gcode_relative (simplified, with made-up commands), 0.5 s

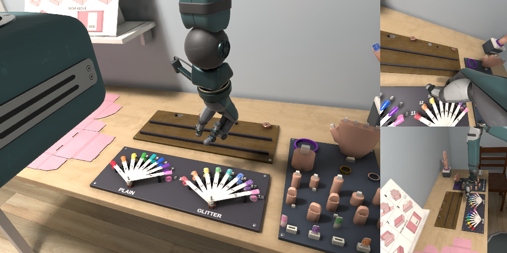R 403 -101 901, -30 33 -89, 70 -55 -44, 0, tips 55 45 116, 20 45 119, 5 40 63. Base. Camera -45 -256 1273, 76 33 -56, 34 -93 -9

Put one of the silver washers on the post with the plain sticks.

G91 G1 X0.2 Y-0.3 Z0.1 A0.0 B0.0 C0.0 S50.4
M100 (thumb) -27.5 -50.0 8.4
M100 (index) -3.1 53.6 6.4
M100 (middle) 1.0 1.5 7.2
